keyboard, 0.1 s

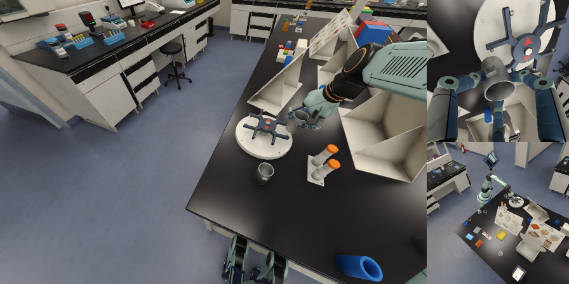R 334 386 404, -4 94 34, -36 -33 87, 50, tips 0 -31 145, 26 17 146, -31 19 146. Base. Head 23 53. Camera 549, 0 80 60, 100 0 0

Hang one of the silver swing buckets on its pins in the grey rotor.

> a2 f10 w1 x15
